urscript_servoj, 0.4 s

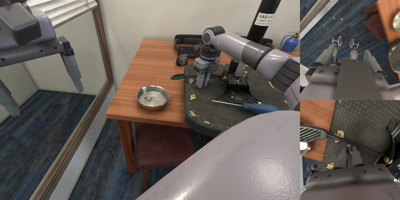R joints 59 68 -53 66 -104 94 4, 445 -571 87, -2 0 -100, -18 -98 1, 18. L joints 118 3 -90 76 -63 97 -105, 403 -26 319, 0 0 -100, 0 -100 0, 94. Torso joints 311. Camera 126 -49 492, 60 -44 -67, -59 -81 0
servoj([1.0312, 1.1831, -0.9196, 1.1477, -1.8126, 1.6406, 0.0765]) # right
rq_move(205) # right
servoj([2.0617, 0.0457, -1.5762, 1.3278, -1.0965, 1.6996, -1.8276]) # left
rq_move(0) # left
set_torso([0.311])

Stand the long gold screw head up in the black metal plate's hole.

servoj([1.0302, 1.1853, -0.9194, 1.1479, -1.8115, 1.6399, 0.0748]) # right
rq_move(254) # right
